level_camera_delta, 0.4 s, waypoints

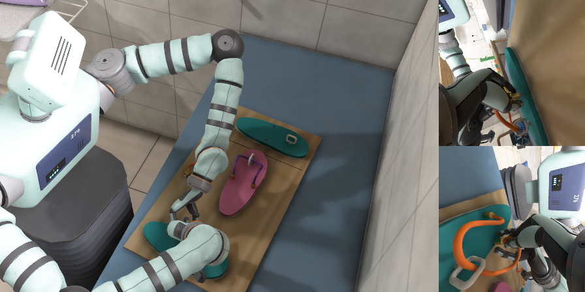R -56 1010 540, 22 85 49, -91 0 41, 0, tips 10 37 105, 14 43 106, 5 37 58. L -54 1030 544, 21 62 -76, 96 0 27, 10, tips 13 -24 105, 13 -56 105, 5 -36 62. Base. Camera 1874, 2 78 63, 100 -3 0

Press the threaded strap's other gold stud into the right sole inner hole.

R500500500t503512497i501490497m500500501 L500500499500499500493t500494500i500504500m500500500
